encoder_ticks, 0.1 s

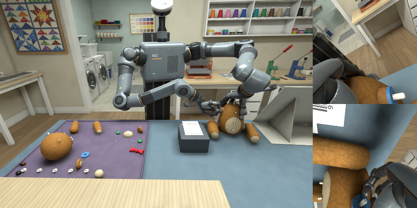R joints 30 21 -54 118 43 -54 -143, 475 185 117, 57 82 -3, -46 28 -84, 13, tips 17 26 108, 26 65 109, 6 45 64, -14 43 56. L joints 82 60 -83 90 121 -108 -134, 507 245 111, -1 4 -100, 100 -3 -1, 95, tips 11 10 122, 28 -99 125, 6 -104 125, -17 -98 122. Torso joints 624. Base. Camera 1068 -289 469, -88 21 -42, 24 97 -2
2392,2290,1431,3393,2532,1431,418,13,17,26,108,26,65,109,6,45,64,-14,43,56,2982,2731,1104,3071,3425,819,526,95,11,10,122,28,-99,125,6,-104,125,-17,-98,122,624,0,0,2048

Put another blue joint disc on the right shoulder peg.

2389,2281,1434,3387,2530,1427,412,0,18,38,103,25,53,103,6,45,64,-13,43,56,2982,2734,1105,3077,3421,825,527,80,16,-41,123,24,-63,125,6,-84,125,-14,-91,123,625,0,0,2048
